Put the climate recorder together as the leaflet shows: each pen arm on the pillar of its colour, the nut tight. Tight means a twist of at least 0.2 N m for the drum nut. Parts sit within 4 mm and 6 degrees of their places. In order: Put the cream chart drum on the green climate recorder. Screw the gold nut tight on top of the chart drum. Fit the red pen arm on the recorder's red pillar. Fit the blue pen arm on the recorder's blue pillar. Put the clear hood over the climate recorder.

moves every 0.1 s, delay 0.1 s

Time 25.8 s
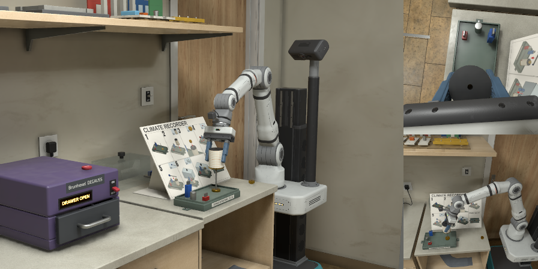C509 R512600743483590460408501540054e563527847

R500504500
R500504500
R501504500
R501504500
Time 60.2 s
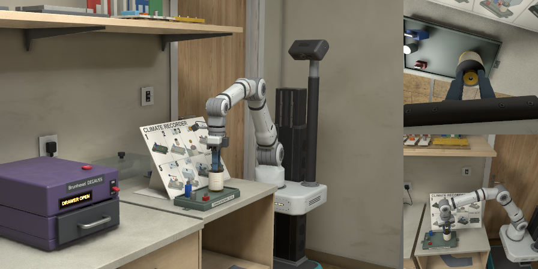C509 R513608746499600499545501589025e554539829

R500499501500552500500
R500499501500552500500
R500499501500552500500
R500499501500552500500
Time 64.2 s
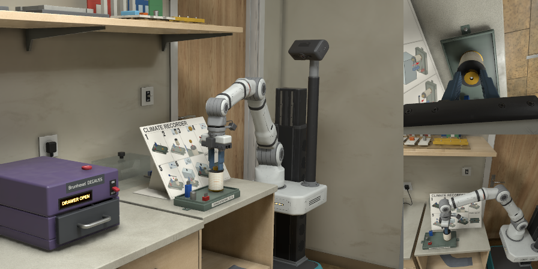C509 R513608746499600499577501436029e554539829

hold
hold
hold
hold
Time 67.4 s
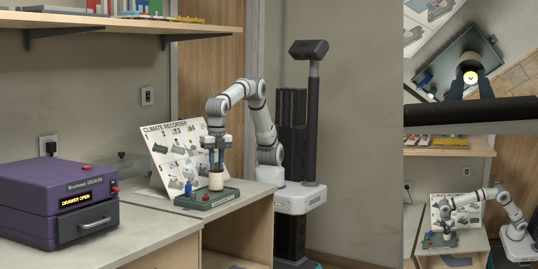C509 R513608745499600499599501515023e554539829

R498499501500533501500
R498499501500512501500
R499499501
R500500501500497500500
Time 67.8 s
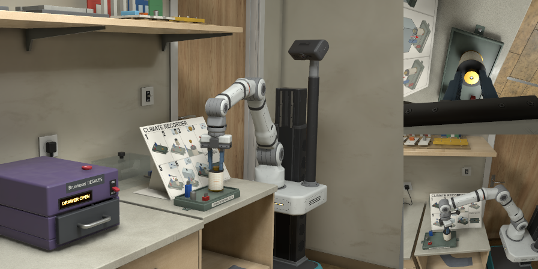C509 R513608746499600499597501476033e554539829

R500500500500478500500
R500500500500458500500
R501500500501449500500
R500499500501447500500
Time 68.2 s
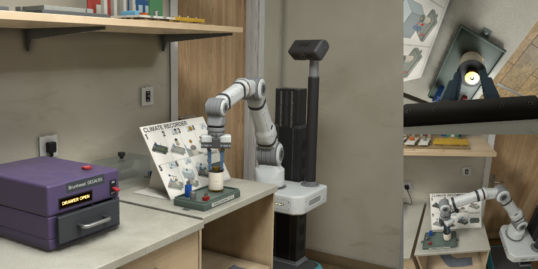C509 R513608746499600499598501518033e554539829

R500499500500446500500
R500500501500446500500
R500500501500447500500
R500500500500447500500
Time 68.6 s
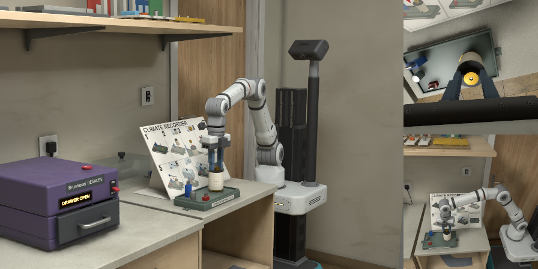C509 R513608746499600499555502584033e554539829

R500499500501447500500
R500499500501447500500
R500500500500446500500
R500500500500446500500
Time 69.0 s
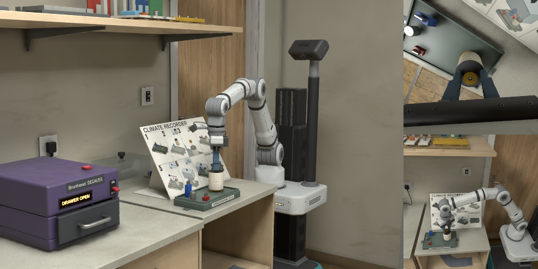C509 R513608746499600499478501598033e554539829

R500500500501447500500
R500500500501447500500
R500500500500447500500
R500499501500446500500
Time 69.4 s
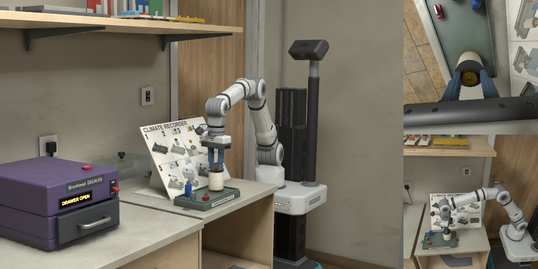C509 R513608746499600499414499551033e554539829

R500500500501446500500
R500500500501447500500
R500500500500447500500
R500499501500447500500
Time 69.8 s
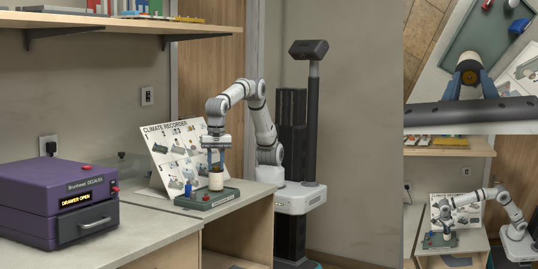C509 R513608746499600499404499473033e554539829

R500500500500447500500
R500500500500446500500
R500500500500446500500
R501499500500447500500
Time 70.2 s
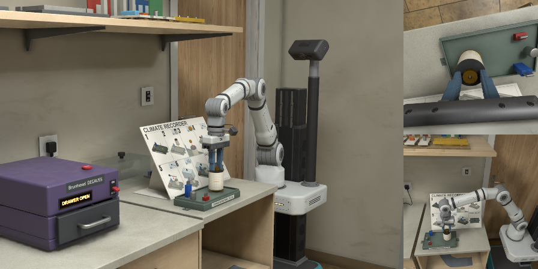C509 R513608746499600499445498417033e554539829

R501500500501447500500
R500500500501447500500
R500500500500446500500
R500500501500450500467
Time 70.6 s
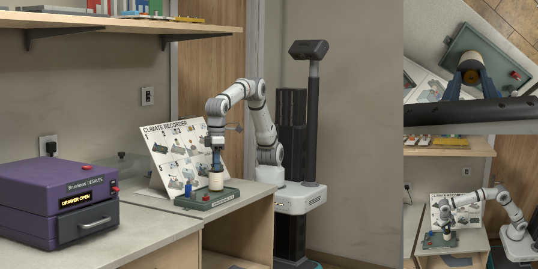C509 R513608746499600500531500405033e554539829

R500500501500469500500
hold
hold
hold
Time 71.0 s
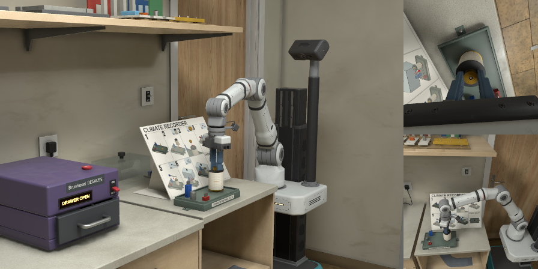C509 R513608746499600499565500424023e554539829

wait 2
R498500502500523500500
R498500502500547500500
R498500502500556500500
R498500502500556500500
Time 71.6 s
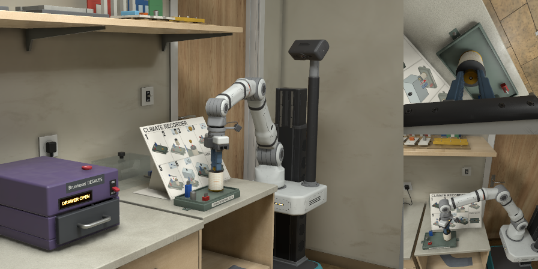C509 R513608746499600499536500407023e554539829

R498500502500556501500
R498500502500557501500
R498500502500557500500
R498500502499556500500
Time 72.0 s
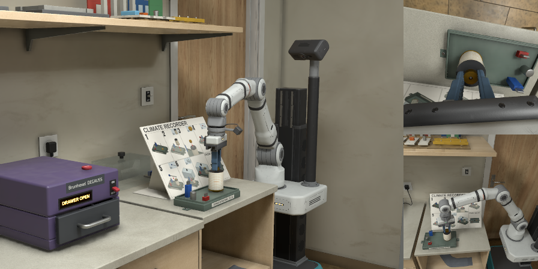C509 R513608746499600499446499416023e554539829

R498500502500556501500
R498500502500555501500
R498500502500544501500
R498500502500532500500
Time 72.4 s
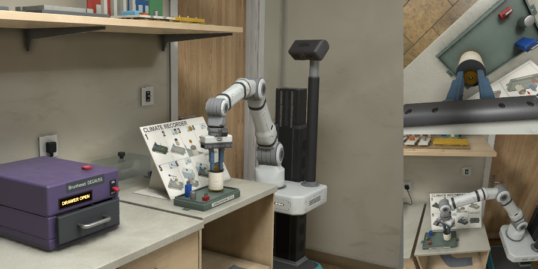C509 R513608746499600499404499472023e554539829

R498500502500527500500
R498500501500526500500
R500500500500496500500
hold
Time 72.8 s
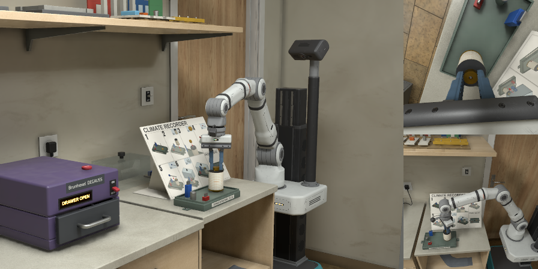C509 R513608746499600499401500512023e554539829

hold
hold
hold
R500500500500502500500
R500500500500504500500
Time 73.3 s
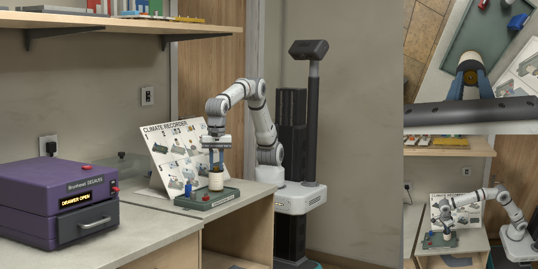C509 R513608746499600499400499501023e554539829

hold
hold
R500500501500502500512
hold
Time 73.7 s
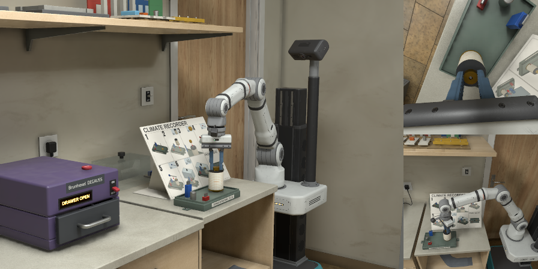C509 R513608746499600499400499503023e554539829

R500500501500501500500
hold
R500498500500501500507
R500491500
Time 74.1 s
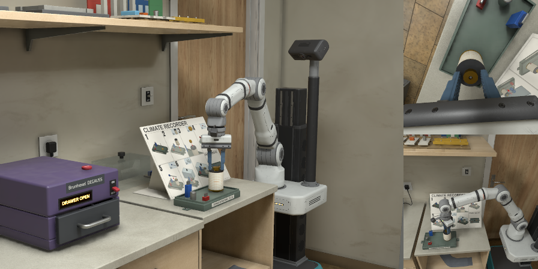C509 R513608746499600499400499504042e554539829

R500485500500500500500
R500483500
R500485500
R500490500
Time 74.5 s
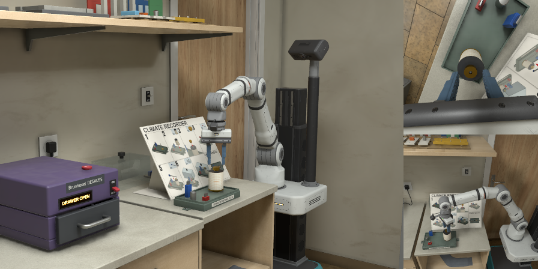C509 R513602746499600499400499504042e554538830

hold
hold
hold
R495494507499501501494
R489487515498503501500
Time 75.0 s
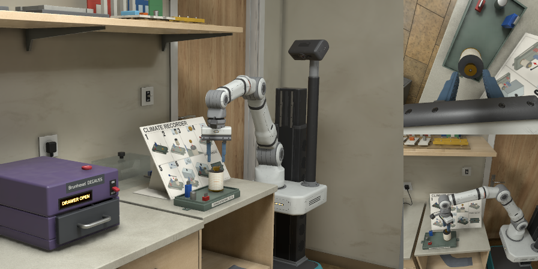C509 R513601746499600499400499505042e555537831

R483478525498504502500
R479474530497505502500
R476471534497506502500
R475470535497507503500
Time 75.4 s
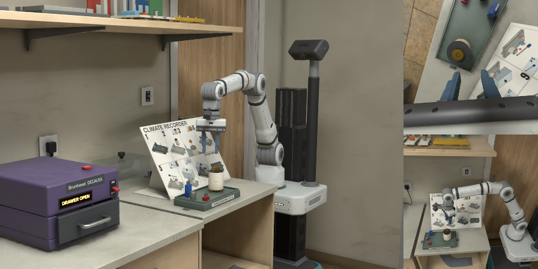C509 R507593755497600495401497510036e555533839

R475471535497507503500
R475471535496506502500
R475472536497506502500
R475473536497507502500
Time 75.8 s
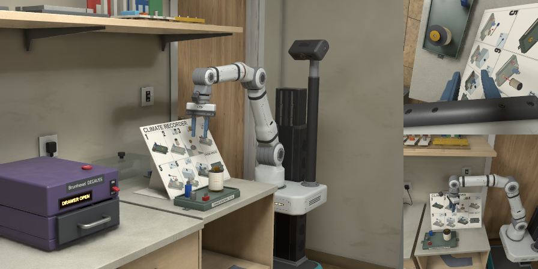C509 R495580771492599490402495520036e556528851

R474474536497507502500
R473475537497507501500
R473478538497507501500
R473480539497506501500
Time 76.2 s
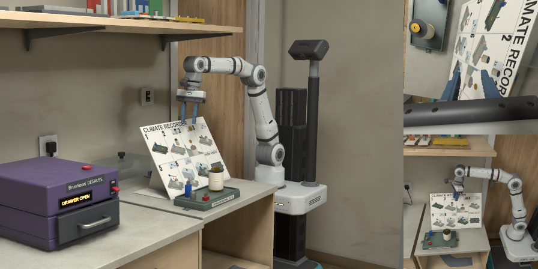C509 R483567789489598486406494532036e556524861

R472485540497507501500
R471492541498507500500
R472501542498507500500
R474510542497508500500
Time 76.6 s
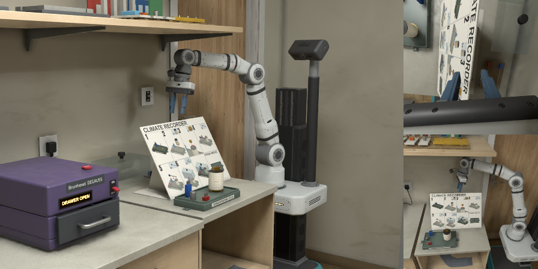C509 R472562805487598483409495541036e555524866

R479522539498508499500
R484531535498507499500
R489538530499506499500
R493538527499506499500
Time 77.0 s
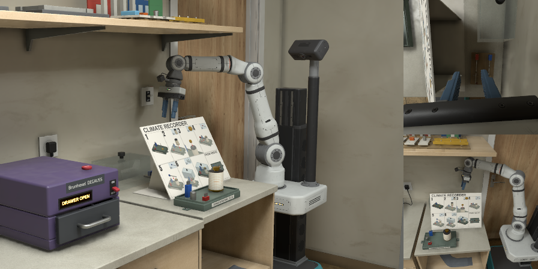C509 R462571822486597481414498551036e555523871

R496531519499505499500
R499522512500503499500
R500511506
hold
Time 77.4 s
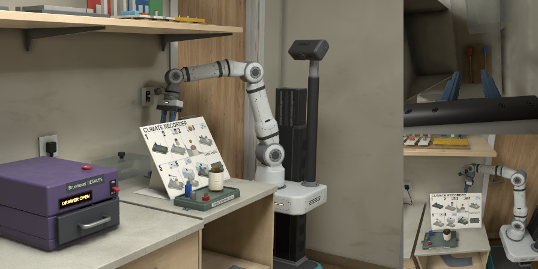C509 R460584831486597480418500557036e556523874

hold
hold
R499511497499501500500
R498523495498501501500
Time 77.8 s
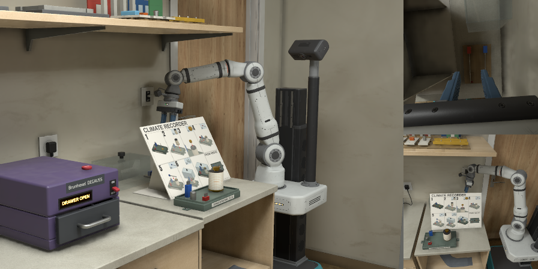C509 R460585831486597480418500557036e556523874

R497537492497502502500
R497546490496502503500
R496550489496502503500
R496549489496502503500
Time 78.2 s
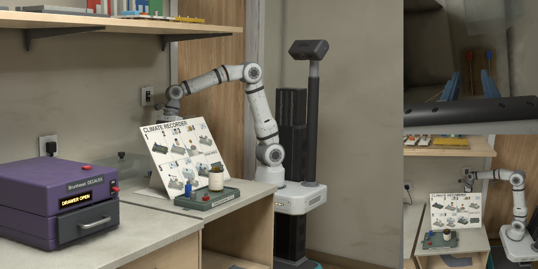C509 R459603828483596476419500559036e554523873

R495544490497502502500
R495538491498501501500
R494535490
R494532491
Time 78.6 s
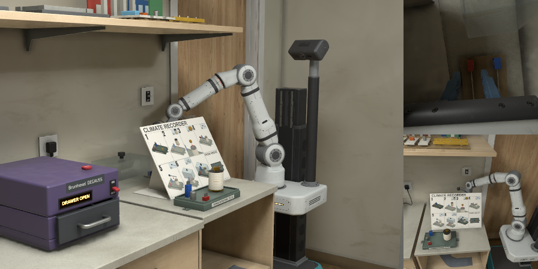C509 R456622823480594473421501561036e547526870

R495525493
R496516495
R498508497
hold
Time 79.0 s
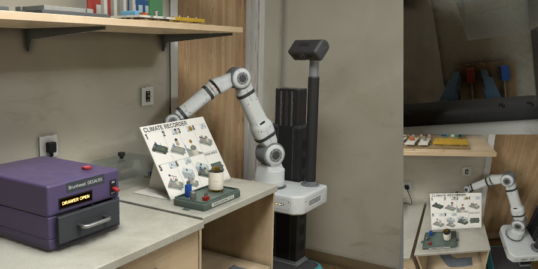C509 R454632820480594473421501561036e540529866

hold
R500500501500500500473
hold
hold
R501499500
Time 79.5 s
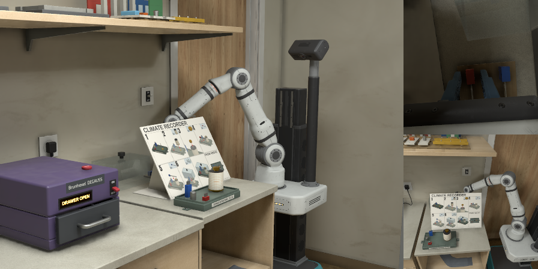C509 R454632820480594473421501561025e540529866

hold
hold
hold
R500500500500500500495
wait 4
R500489500
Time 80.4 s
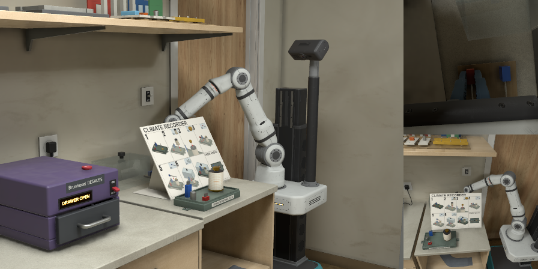C509 R454632820480594473421501561014e540529866

R499476500
R496462498
R493453496
R490448494
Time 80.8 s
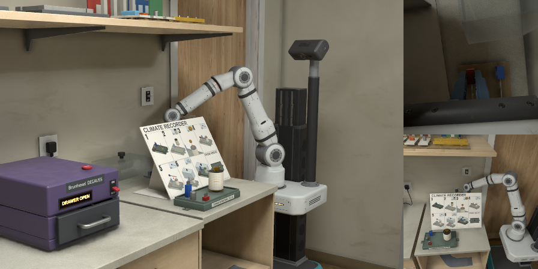C509 R453622820480594473421501561014e543528868

R489447493
R490449490
R493449487500499499500
R496449483501499499500
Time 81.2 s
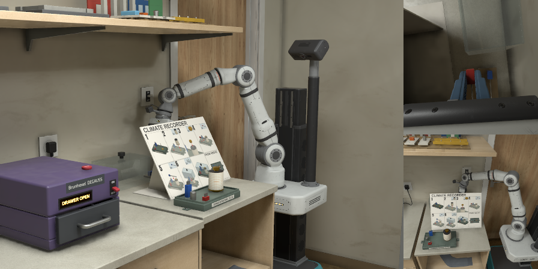C509 R449596816480594473420501561014e545527867

R499451480
R503453476
R506455473
R510459469501500500500
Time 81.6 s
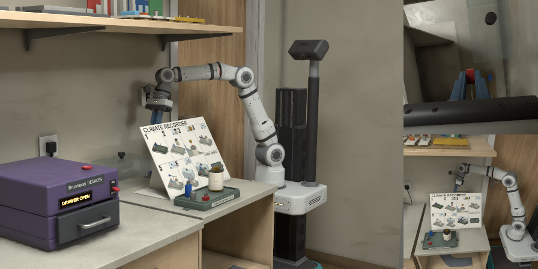C509 R449575807481595474420501560014e543529863

R514464464
R518472460
R522481457
R525492455
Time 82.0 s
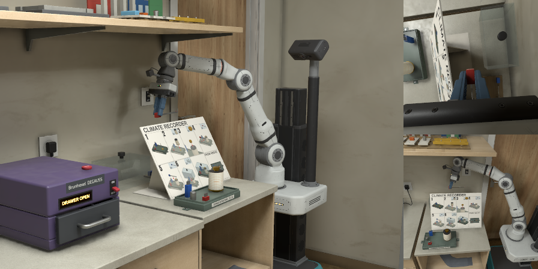C509 R455562793481595475420500560014e541531857

R526501454500499500500
R527510455
R527515457
R527518458
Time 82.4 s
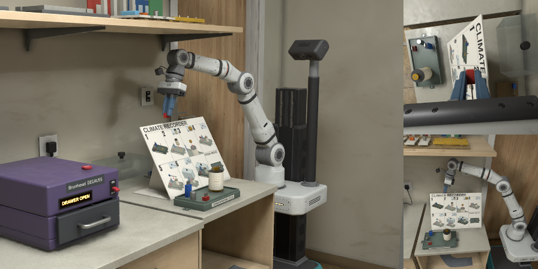C509 R468562770481595475420500560014e543534846

R526522459
R526525460
R526525461
R526526462
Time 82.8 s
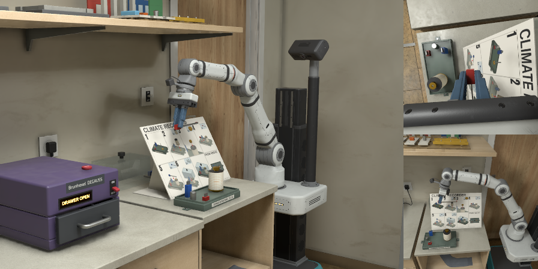C509 R479572752481595475420500560014e546536838

R525528462
R525529462
R524529463
R524530463
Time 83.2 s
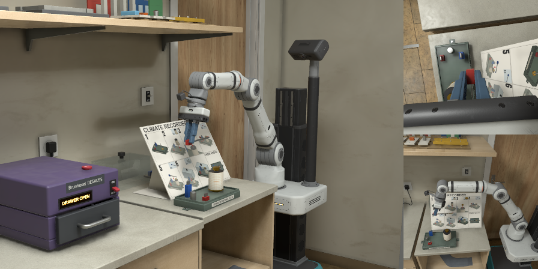C509 R490585735481595475420500560014e549542828

R524531463499499501500
R523532464
R521533466
R516537473500499500500
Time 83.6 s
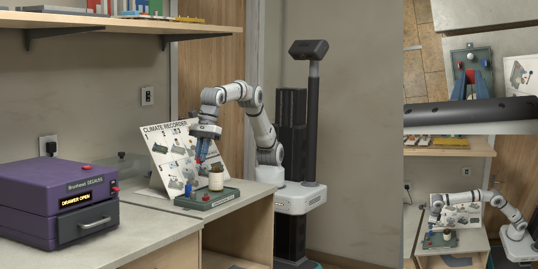C509 R499597721481595474419500559014e551547820

R511540482
R505533492
R501524499
R499512501
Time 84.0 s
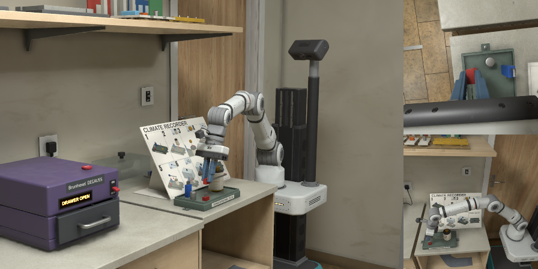C509 R504614712481595474419500558014e551553813

hold
hold
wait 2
R500500501
R499501502
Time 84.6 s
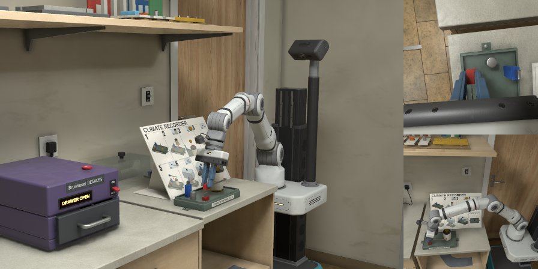C509 R504616712481595474419500558014e551553813

R499503503499499501500
R499504503
R499503503
R499505503499500500500
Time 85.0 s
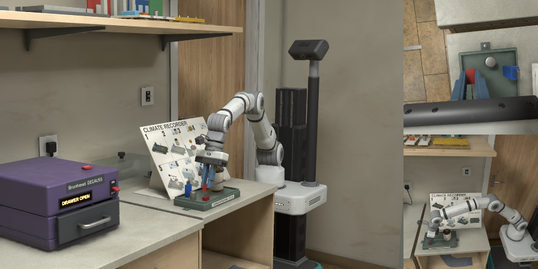C509 R504617713480594473418500558014e551552814

R500505502
R501505501
R500505500
R500505500
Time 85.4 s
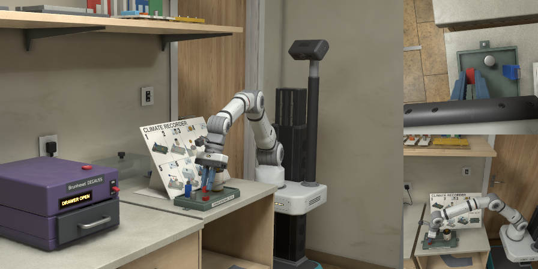C509 R504620714480594472418500558014e551551815

R500505500
R500506500
R500505501
R500504501
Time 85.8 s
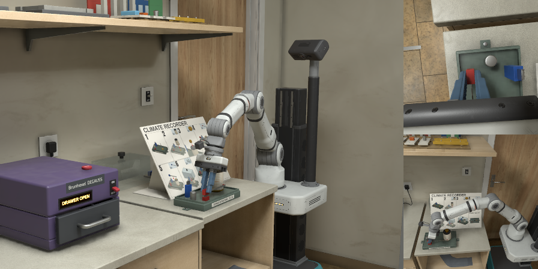C509 R503623714480594472418500558014e551552815

R500504500
hold
hold
R500501500500500500511
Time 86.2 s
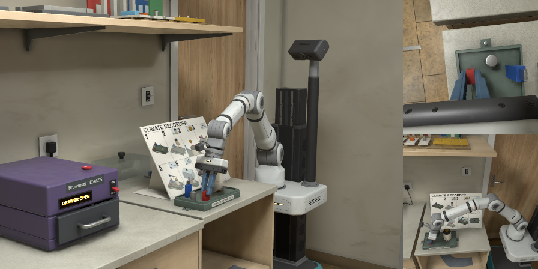C509 R504624714480594472418500558014e551552815

hold
hold
hold
hold
hold
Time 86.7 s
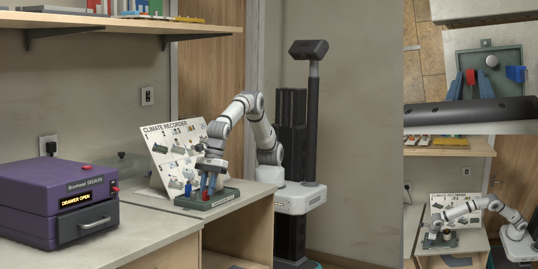C509 R503624714480594472418500558025e551552815

R500498501500500500511
R502490503
R503482504
R503479504
